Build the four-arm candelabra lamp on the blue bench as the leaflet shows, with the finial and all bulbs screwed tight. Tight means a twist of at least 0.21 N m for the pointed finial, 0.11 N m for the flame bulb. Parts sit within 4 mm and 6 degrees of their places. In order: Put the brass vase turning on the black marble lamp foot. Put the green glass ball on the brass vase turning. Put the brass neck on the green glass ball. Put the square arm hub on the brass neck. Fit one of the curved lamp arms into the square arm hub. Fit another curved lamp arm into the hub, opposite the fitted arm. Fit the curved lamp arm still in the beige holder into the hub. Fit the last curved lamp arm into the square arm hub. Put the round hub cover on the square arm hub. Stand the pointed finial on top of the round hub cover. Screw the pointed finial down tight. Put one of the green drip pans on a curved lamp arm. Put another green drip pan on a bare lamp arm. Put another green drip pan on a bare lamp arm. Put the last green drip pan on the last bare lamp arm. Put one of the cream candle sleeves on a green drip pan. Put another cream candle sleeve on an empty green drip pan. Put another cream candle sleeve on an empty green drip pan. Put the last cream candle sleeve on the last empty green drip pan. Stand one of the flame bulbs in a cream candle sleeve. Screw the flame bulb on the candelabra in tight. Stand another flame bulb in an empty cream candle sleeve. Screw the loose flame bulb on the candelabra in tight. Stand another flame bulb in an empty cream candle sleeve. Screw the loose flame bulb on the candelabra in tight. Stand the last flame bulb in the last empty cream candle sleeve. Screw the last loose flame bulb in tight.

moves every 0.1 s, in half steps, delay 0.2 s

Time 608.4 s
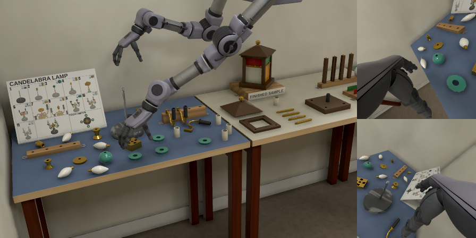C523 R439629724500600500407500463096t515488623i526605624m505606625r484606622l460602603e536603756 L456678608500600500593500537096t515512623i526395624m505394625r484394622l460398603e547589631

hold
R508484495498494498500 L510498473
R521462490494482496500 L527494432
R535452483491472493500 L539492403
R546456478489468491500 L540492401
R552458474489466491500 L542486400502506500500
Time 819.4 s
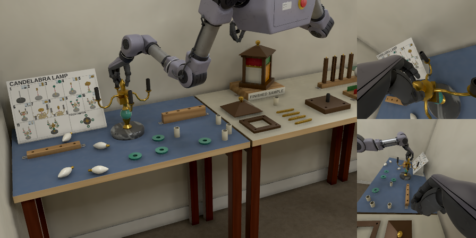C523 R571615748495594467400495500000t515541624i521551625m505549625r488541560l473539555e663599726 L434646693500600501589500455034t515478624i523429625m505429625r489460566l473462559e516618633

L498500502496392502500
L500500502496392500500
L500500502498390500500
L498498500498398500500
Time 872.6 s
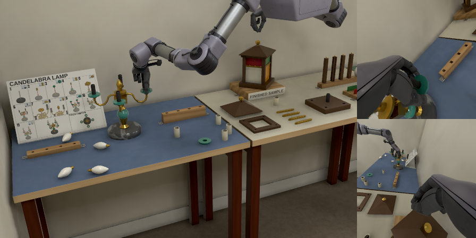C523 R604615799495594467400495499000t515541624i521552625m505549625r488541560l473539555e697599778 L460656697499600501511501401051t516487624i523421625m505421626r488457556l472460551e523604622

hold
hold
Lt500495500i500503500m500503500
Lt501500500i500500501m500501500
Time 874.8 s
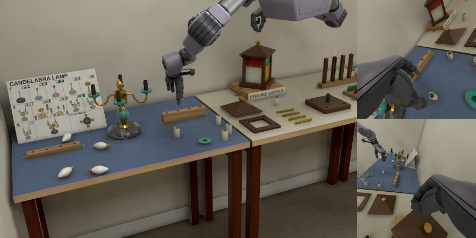C523 R604615799495594467400495499000t515541624i521552625m505549625r488541560l473539555e697599778 L502664672500600501495501400066t515494624i524413626m505412626r489460566l473462559e530572586

L569568459498510498500
L563572463500510498500
L552580468500510500500
L544582475498508500500
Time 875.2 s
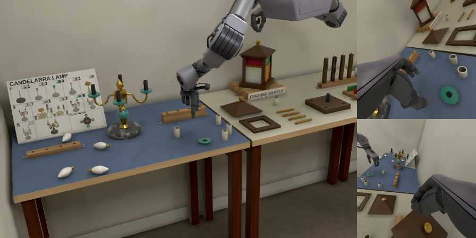C523 R604615799495594467400495499000t515541624i521552625m505549625r488541560l473539555e697599778 L517677664500600500488500401066t515494624i524413626m505412626r489460566l473462559e548584583

L525554488
L510520495500502500500
hold
hold
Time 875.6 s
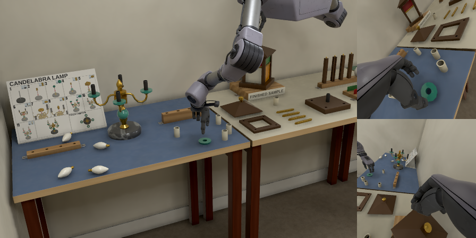C523 R604615799495594467400495499000t515541624i521552625m505549625r488541560l473539555e697599778 L525691660499600500483500401066t515494624i524413626m505412626r489460566l473462559e559593586

hold
hold
L498532498500500498500
L498564498
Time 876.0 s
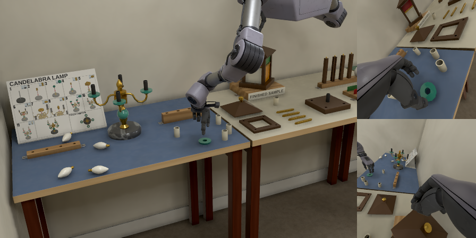C523 R604615799495594467400495499000t515541624i521552625m505549625r488541560l473539555e697599778 L525691659499600500483500401066t515494624i524413626m505412626r489460566l473462559e559593586

L500566504
L500546502
L500532500498502500500
L500520500
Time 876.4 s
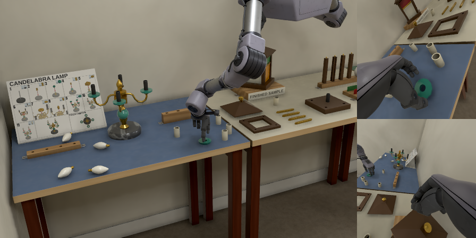C523 R604615799495594467400495499000t515541624i521552625m505549625r488541560l473539555e697599778 L524702659500600501483501401066t515494624i524413626m505412626r489460566l473462559e563603594

L500510500
hold
hold
hold
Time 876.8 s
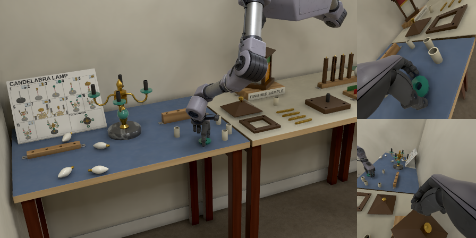C523 R604615799495594467400495499000t515541624i521552625m505549625r488541560l473539555e697599778 L524705659500600500482500402066t515494624i524413626m505412626r489460566l473462559e564605596

Lt500498500m500502500
Lt500495500i500503500m500505500
Lt500492500i499506500m500509500
L500502498t500490500i499509500m500512500
Lt500490500i499510500m500511500
Lt500502500i500500499m500501500
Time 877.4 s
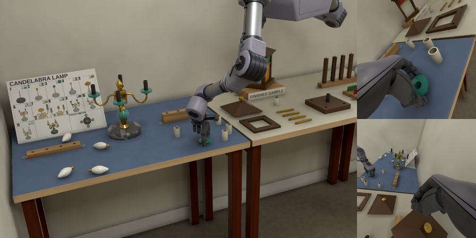C523 R604615799495594467400495499000t515541624i521552625m505549625r488541560l473539555e697599778 L524705659500600500482500402054t515487625i524419626m505419625r489460566l473462559e564605596

Lt500497499i500500499m500501499
Lt501491499i500502499m500503499r500500497l500500498
Lt501489499i500504500
Lt501489499i500506500m500506499r500500497l500500497
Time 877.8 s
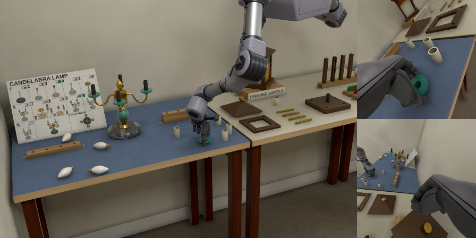C523 R604615799495594467400495499000t515541624i521552625m505549625r488541560l473539555e697599778 L524705659500600500482500402052t515487624i524420625m505420625r489460565l473462559e564605596

Lr500500497
Lm500507499l500500498
Lr500500497l500500498
L500494500500498500500
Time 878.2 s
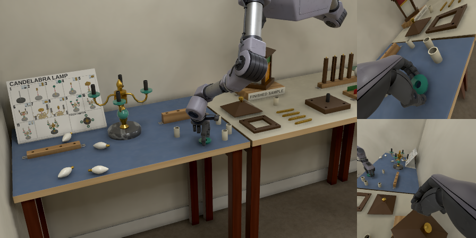C523 R604615799495594467400495499000t515541624i521552625m505549625r488541560l473539555e697599778 L524705659500600500482500402051t515486624i524420625m505420625r489460561l473462556e564605596

L492458503500494500500m500506499r500499497l500499498
L483420509500490500500
L465404521500486500500r500499498l500499498
L452408534500482500500
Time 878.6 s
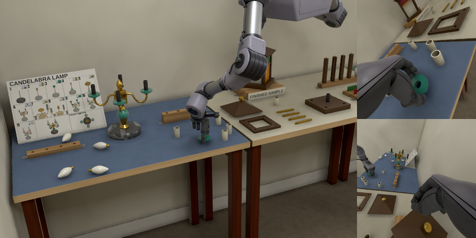C523 R604615799495594467400495499000t515541624i521552625m505549625r488541560l473539555e697599778 L523697660500600500486500401051t515486624i523420625m505421625r488459558l473462553e561599591

L443416542500478500500r500499499l500499498
L439420545500478500500
L435422545500478500500
L433424545500478502500
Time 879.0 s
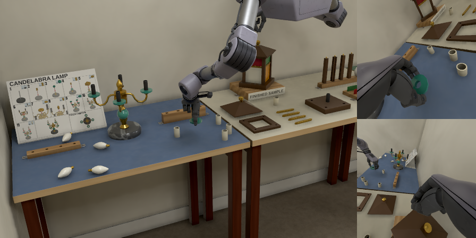C523 R604615799495594467400495499000t515541624i521552625m505549625r488541560l473539555e697599778 L512679668501600499501499400051t515486624i523420625m505421625r488458557l472461551e550590586

L431426545502478502500
L433430545502478500500
L429430548500478500500
L429434548500478500500
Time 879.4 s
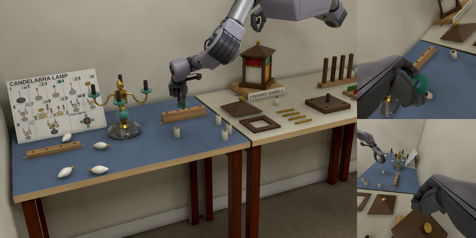C523 R604615799495594467400495499000t515541624i521552625m505549625r488541560l473539555e697599778 L497663677501600500516500401051t515486624i523420625m505421625r488458556l472461551e536583588

L427434548500478500500
L425434548500478502500
L426436550500480502500
L428440550500480500500
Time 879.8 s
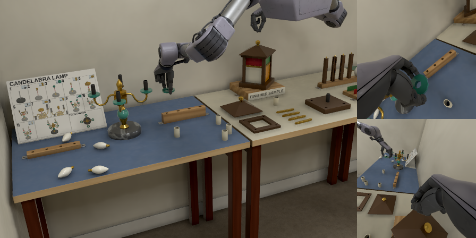C523 R604615799495594467400495499000t515541624i521552625m505549625r488541560l473539555e697599778 L482649687501600500532499405051t515486624i523420625m505421625r488458556l472461551e527584594

L424440552500478500500
L422442552500478502500
L422446552500478502500
L422448552500478502500
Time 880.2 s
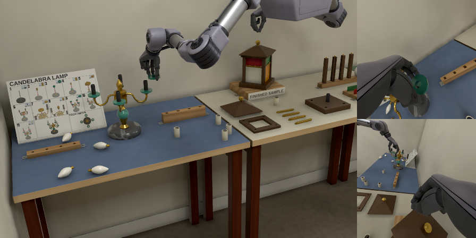C523 R604615799495594467400495499000t515541624i521552625m505549625r488541560l473539555e697599778 L466636698501600500546500411051t515486624i523420625m505421625r488458556l472461551e523596610

L418450556498478502500
L416456557498478502500
L414466559500478502500
L414478557500480502500
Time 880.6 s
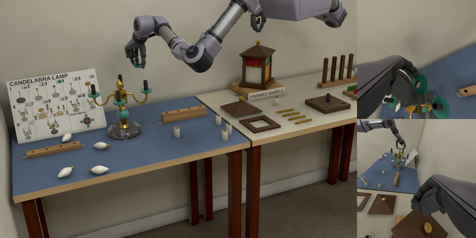C523 R604615799495594467400495499000t515541624i521552625m505549625r488541560l473539555e697599778 L449626709501600500560500420051t515486624i523420625m505421625r488458556l472461551e518604636

L414500557498480502500
L420526554498478502500
L439562543498476502500
L464584525498478502500
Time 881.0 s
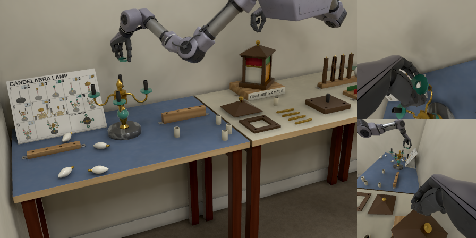C523 R604615799495594467400495499000t515541624i521552625m505549625r488541560l473539555e697599778 L431625721502600501571499430051t515486624i523420625m505421625r488458556l472461551e513601662

L487566507
hold
L498506498
L500502500500498502500
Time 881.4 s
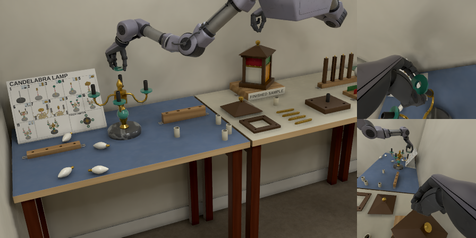C523 R604615799495594467400495499000t515541624i521552625m505549625r488541560l473539555e697599778 L426637724501600500578499437051t515486624i523420625m505421625r488458556l472461551e514601670

L500502500
Lt499490499r500499499l500499500
hold
hold
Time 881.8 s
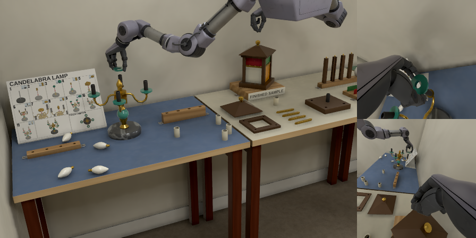C523 R604615799495594467400495499000t515541624i521552625m505549625r488541560l473539555e697599778 L426637724501600500578500438051t514486624i523420625m505421625r488457556l472460551e514601670

L500500498
hold
hold
Lt502490499
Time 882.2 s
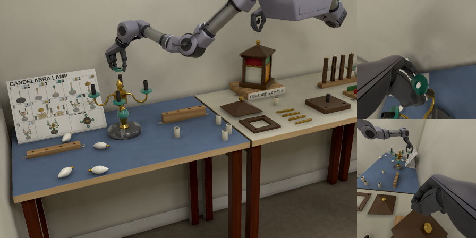C523 R604615799495594467400495499000t515541624i521552625m505549625r488541560l473539555e697599778 L426637724501600500578500438051t514486624i523420625m505421625r488457555l472460551e514601669

hold
hold
L500516496
L500530494
L502528494
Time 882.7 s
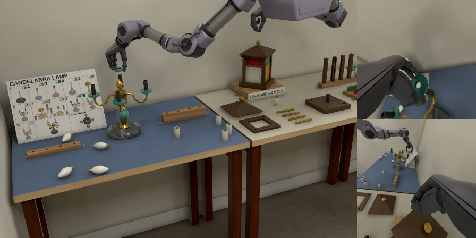C523 R604615799495594467400495499000t515541624i521552625m505549625r488541560l473539555e697599778 L426637724500600500578500438051t515486624i523420625m505421625r488457555l472460551e515602669

L500514498502500500500
L500508500
L500506500
L500508502
